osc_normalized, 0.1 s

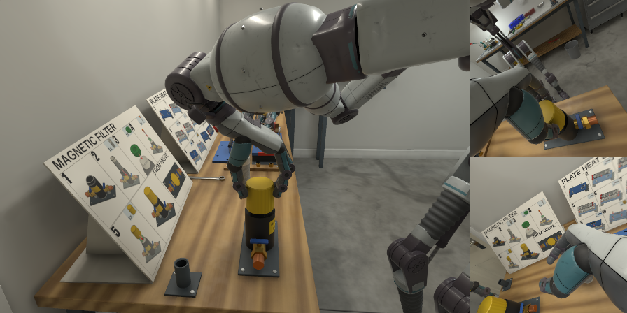R 626 -207 201, 47 73 -51, 77 -62 -18, 20, tips 21 30 153, 23 85 155, 9 54 93. L 707 41 153, 0 1 -100, 98 -17 0, 49, tips 22 -24 153, 31 -92 154, 5 -95 154. Base. Camera 900 554 457, -25 -89 -39, -96 28 -3

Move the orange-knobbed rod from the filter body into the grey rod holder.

[0.000, 0.000, 0.000, 0.000, 0.000, 0.000, 0.67, 0.000, 0.000, 0.000, 0.000, 0.000, 0.000, 0.000, 0.000, 0.000, -0.003, -0.001, 0.001, -0.003, -0.005, 0.282, 0.42, -0.003, 0.022, 0.007, 0.000, -0.015, 0.003, 0.000, 0.000, 0.000, 0.000, 0.000, 0.000]
